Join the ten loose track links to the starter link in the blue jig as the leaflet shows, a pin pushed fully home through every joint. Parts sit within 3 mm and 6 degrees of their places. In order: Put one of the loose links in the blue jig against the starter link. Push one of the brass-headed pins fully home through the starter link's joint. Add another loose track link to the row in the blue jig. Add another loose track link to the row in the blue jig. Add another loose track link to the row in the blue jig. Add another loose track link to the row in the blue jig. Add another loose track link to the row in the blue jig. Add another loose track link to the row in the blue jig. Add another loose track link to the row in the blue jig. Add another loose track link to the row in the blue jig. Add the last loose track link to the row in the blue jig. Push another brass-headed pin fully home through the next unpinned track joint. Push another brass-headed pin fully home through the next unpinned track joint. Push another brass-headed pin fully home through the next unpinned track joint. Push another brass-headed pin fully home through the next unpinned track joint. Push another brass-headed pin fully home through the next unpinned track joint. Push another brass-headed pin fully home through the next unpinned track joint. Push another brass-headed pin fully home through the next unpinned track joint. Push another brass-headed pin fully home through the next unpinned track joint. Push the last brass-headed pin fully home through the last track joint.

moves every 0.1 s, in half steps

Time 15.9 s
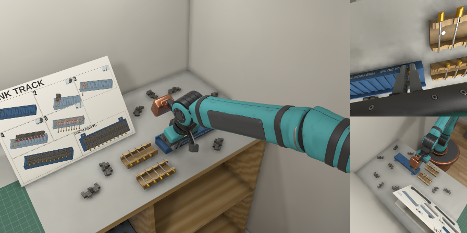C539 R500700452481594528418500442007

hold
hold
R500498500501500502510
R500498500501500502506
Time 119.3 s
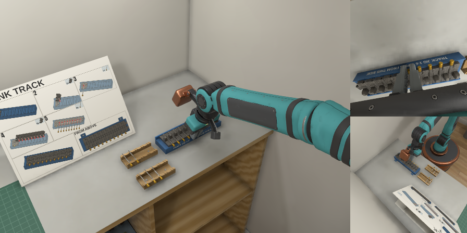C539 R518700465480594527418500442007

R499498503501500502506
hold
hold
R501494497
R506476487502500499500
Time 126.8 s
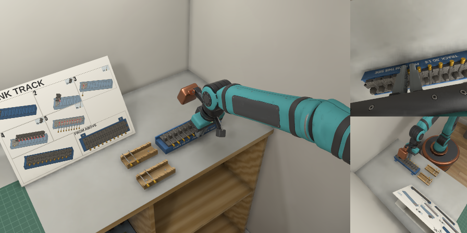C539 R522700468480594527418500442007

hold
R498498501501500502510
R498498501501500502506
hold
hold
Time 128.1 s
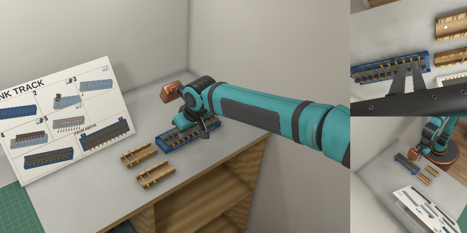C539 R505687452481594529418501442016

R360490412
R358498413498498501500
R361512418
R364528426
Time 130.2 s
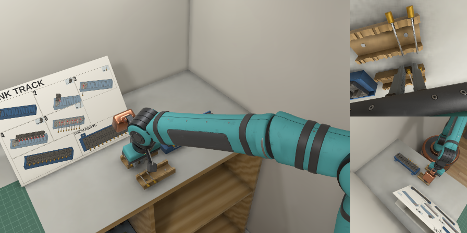C539 R470702435481594528418500442016

R503498498501500502484
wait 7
R503496501
hold
hold
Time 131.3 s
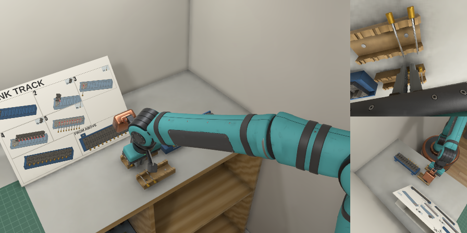C539 R470702435480594528418500442006

R506470499
R514444501
R547424509
R586424518
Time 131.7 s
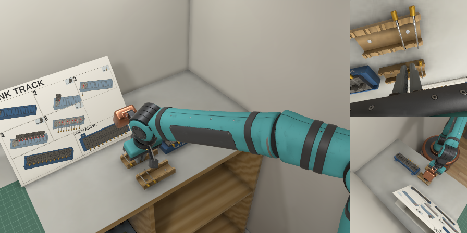C539 R472696436480594528418500442006

R622444527
R642462533
R649482533
R653496536
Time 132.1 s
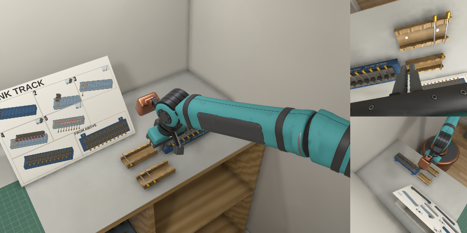C539 R491689441479594528418499442006

R653504536
R653510536
R652514538
R647520542
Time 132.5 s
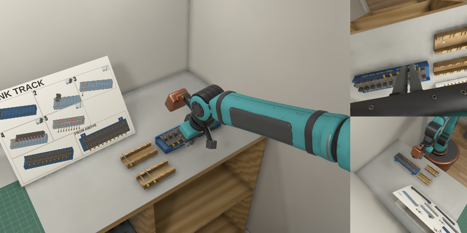C539 R515690447479594528418499442006

R640530548
R619540554
R582546553
R543546547
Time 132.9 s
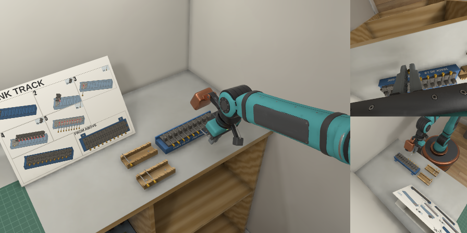C539 R534696455479594528418499442006

R513534529
hold
hold
R500498500
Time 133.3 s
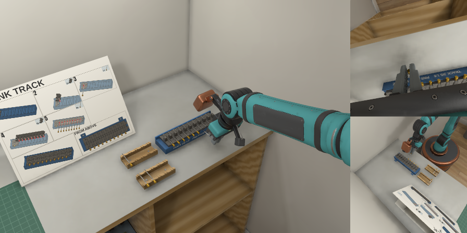C539 R536700459480594528418500442006

hold
hold
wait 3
R499498498
hold
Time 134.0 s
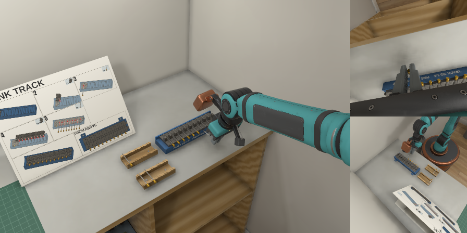C539 R536700459480594528418500442006

hold
R498498501
R498498504
R495498508
R491498512
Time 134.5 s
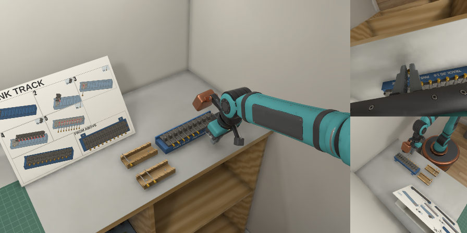C539 R535700460480594528418500442006

R486498520
R480498529
R475496536
R471496541
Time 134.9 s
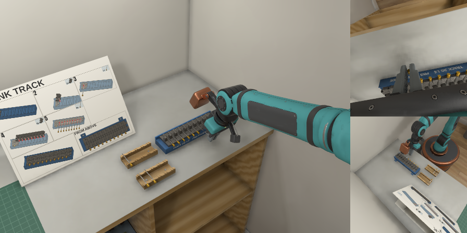C539 R532700464480594528418500442006

R471496541
R475496539
R479496531
R484498524
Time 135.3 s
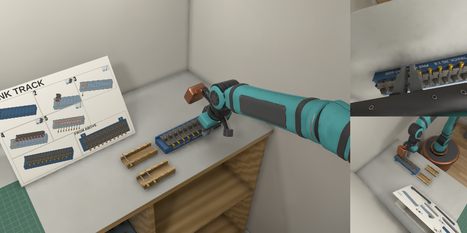C539 R528700470480594528418500442006

R489496513
hold
hold
R498498501
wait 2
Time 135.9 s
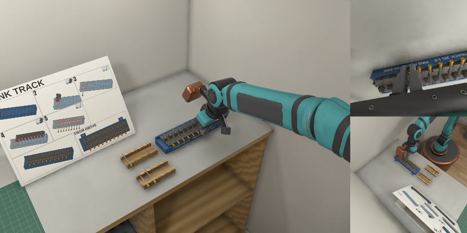C539 R527700471480594528418500442006

R499498503501498502510
R499498503501498502506
hold
hold
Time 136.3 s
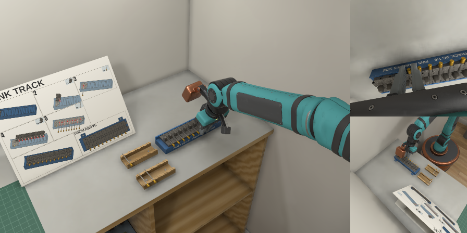C539 R527700472480594528419500442012

R502484492
R507458481
R499436456500500500503
R482422424
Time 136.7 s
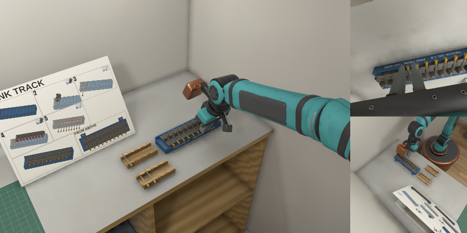C539 R527694469480594528419500442015

R455428396
R432444377
R419460371
R411474369
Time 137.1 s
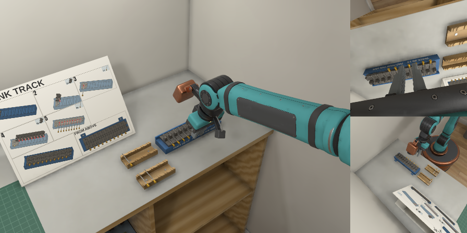C539 R517686450480594528419500442015

R406484370
R404492369
R402498370
R400506371
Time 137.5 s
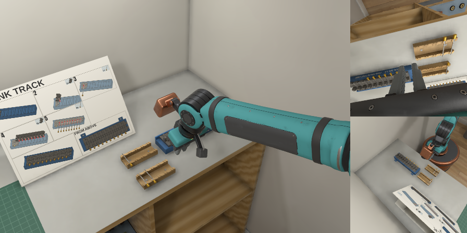C539 R502684430480594528419500442015

R402518377
R405538387
R421552412
R445562444
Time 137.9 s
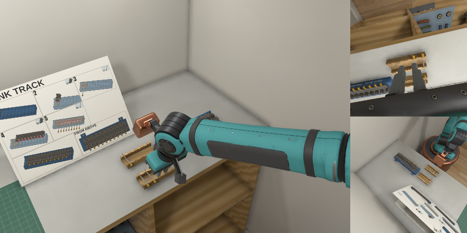C539 R488690413480594528419500442015

R469552472
R487534489
R495516496
hold
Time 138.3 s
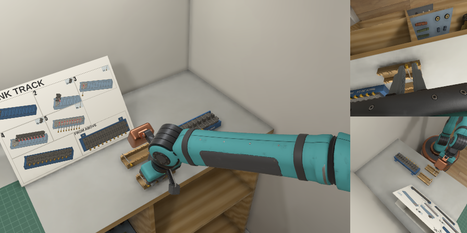C539 R485696411480594528419500442015

hold
hold
R504510507
R506522513
R505530516500502500500
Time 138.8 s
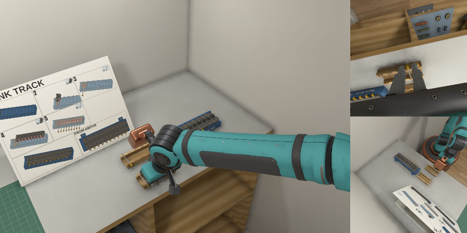C539 R485698413480594528419500442015

R503528512
R500520507
R500514504
hold
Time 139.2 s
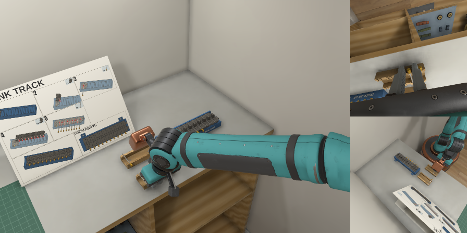C539 R485702414480594528418500442015

hold
hold
R502498499500500500485
hold
hold
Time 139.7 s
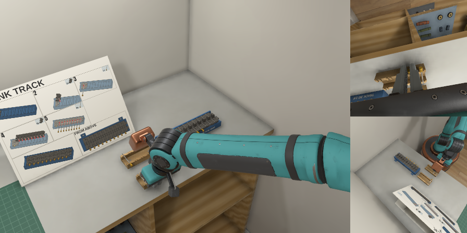C539 R485702414480594528418500442007

hold
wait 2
R504468500
R513442506
R542420526
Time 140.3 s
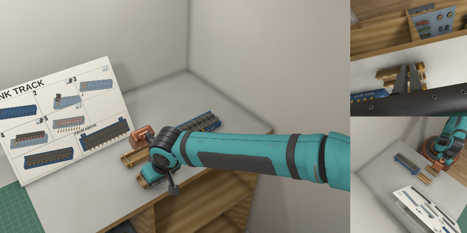C539 R485699414480594528418500442006

R575422550
R605440572
R623462582
R630484587
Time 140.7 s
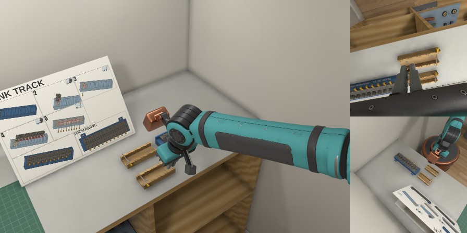C539 R498689424480594527418499442006

R633496588
R634506589
R633510592
R630516594
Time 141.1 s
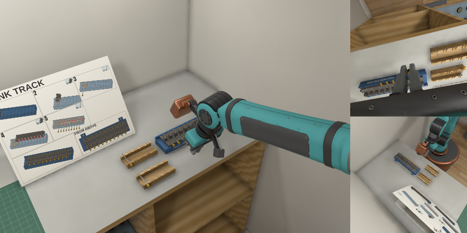C539 R519689438479594527418499442006

R625522597
R613532600
R597542598
R563548584
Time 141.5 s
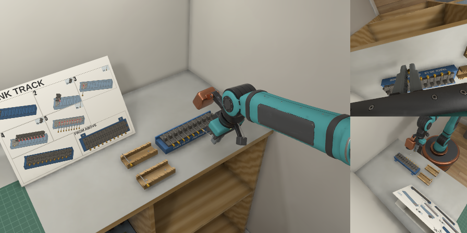C539 R537694454479594527418499442006

R530548564
R508534537
R500520519
hold
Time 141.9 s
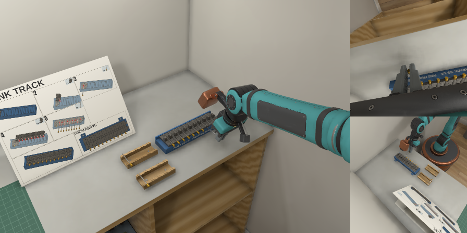C539 R540700462480594528418500442006

hold
hold
hold
R498498501
R498498504
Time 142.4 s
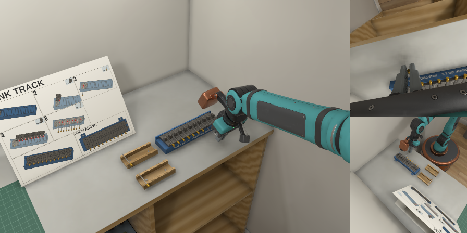C539 R540700462480594528418500442006

R494498509
R491498512
R486498520
R482496528
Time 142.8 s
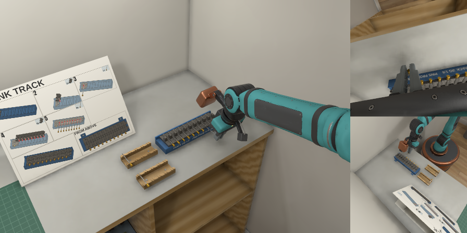C539 R539700465480594528418500442007

R475496536
R471496541
R471498541
R474496537
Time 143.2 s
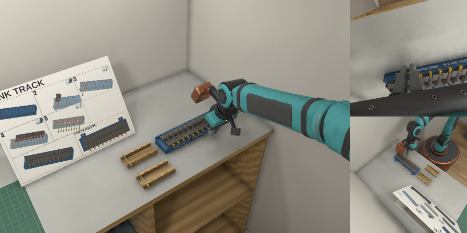C539 R534700471480594528418500443007

R478498530
R482496525
hold
hold
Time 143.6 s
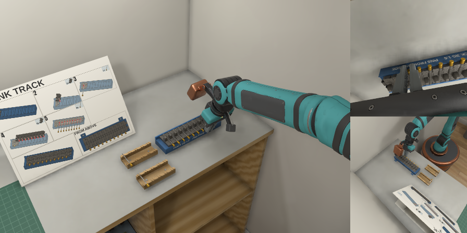C539 R531700475480594527418500442007

hold
R499498503
hold
hold
R499498503503500501510
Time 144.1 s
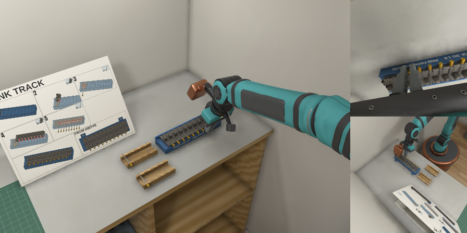C539 R531700475480594527418500442008

R499498503503500501506
R500498500
hold
R502480492
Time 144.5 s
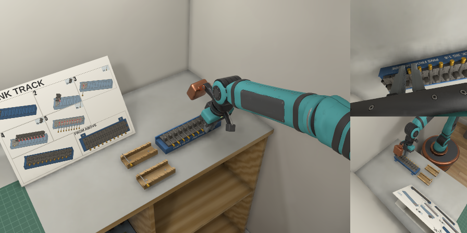C539 R531700475480594528418500442013

R505452481
R487428459
R454416432500500500503
R414426412
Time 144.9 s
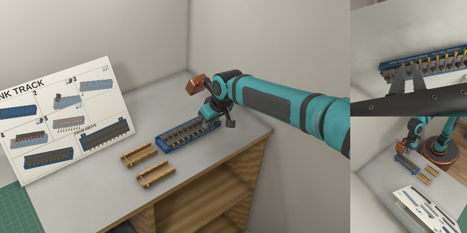C539 R528690469480594528418500442016

R384444402
R367462401
R359474403
R355484404
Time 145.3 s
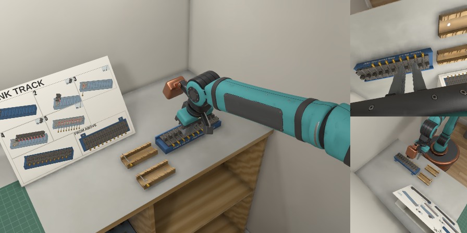C539 R508684454481594528418501443016

R353492405
R352500407
R351506408
R354520414
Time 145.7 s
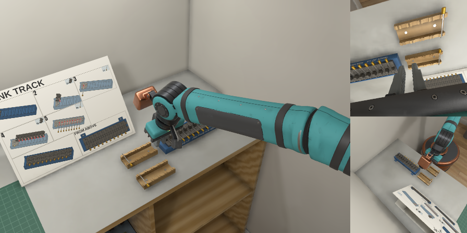C539 R485684439481594528418501443016

R358538420
R380552437
R413564461
R452558482
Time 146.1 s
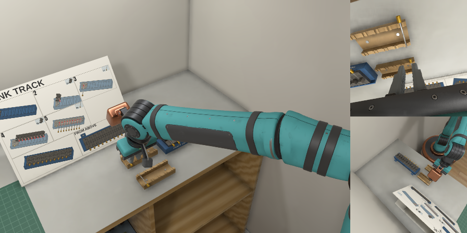C539 R466692430481594528418501442016

R481538495
hold
hold
hold
R503512505
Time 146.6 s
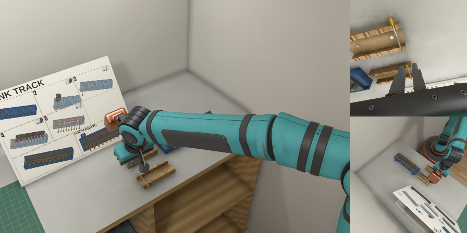C539 R465696429480594528418500442016

R506524510
R504532514
R502528511
R500520507
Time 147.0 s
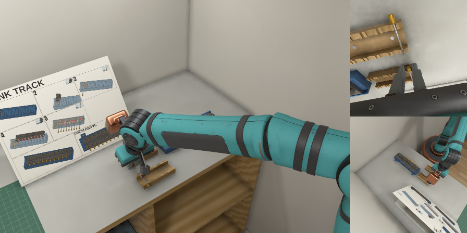C539 R465700431480594528418500442016

R499512503
R501506502
hold
hold
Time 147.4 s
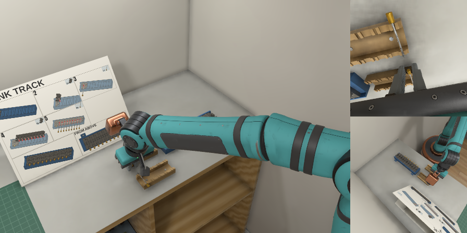C539 R465702432480594528418500442016

R502496499500500500484
R502496499
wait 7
R504496500
hold
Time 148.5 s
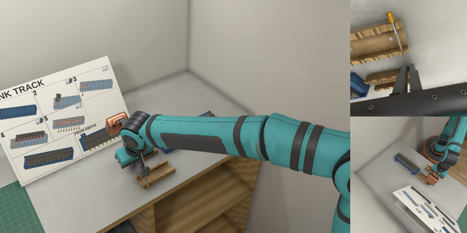C539 R465702432481594528418500442006

hold
R507468500
R515440502
R551418514
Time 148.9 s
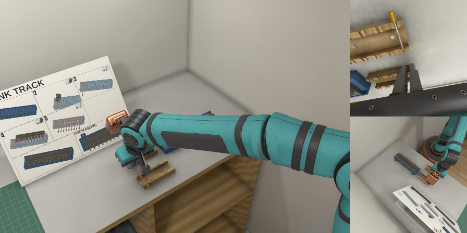C539 R465699432481594528418500442006

R588420526
R623438537
R644458544
R652478546
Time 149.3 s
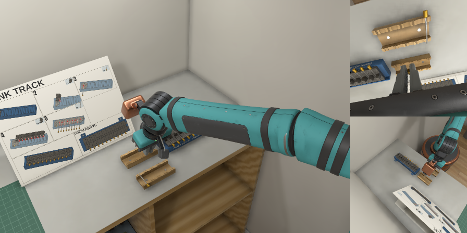C539 R481689437480594528418500442006

R657490547
R657498547
R657504547
R657510547
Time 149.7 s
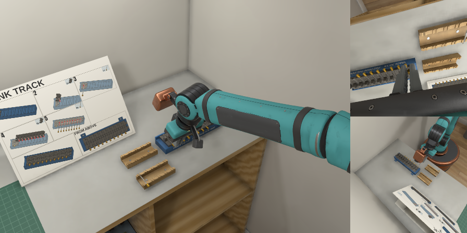C539 R505688445480594527418499442006

R657512550
R656518552
R651520556
R641532562
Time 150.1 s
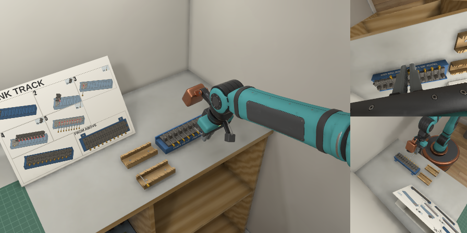C539 R529690453480594528418499442006

R624542565
R586550560
R546552549
R515538533
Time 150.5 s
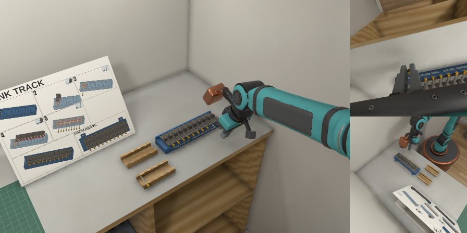C539 R545697463480594527418499442006

hold
hold
hold
hold
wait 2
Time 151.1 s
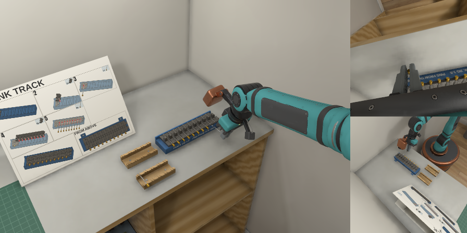C539 R545700465480594528418500442006

R499498498
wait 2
R498498501
R498498504
R494500509
R491498512
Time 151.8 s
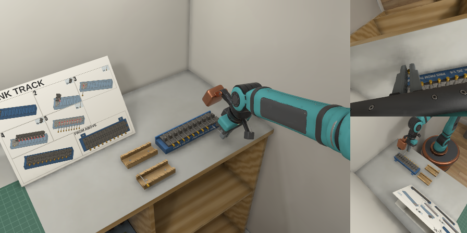C539 R544700466480594528418500442006

R486498520
R479496527
R474496534
R471498541
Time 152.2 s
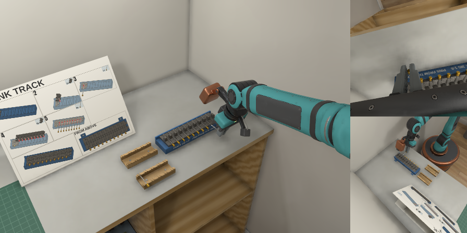C539 R541700470481594528418500442006

R471496541
R474498537
R477498531
R482496525
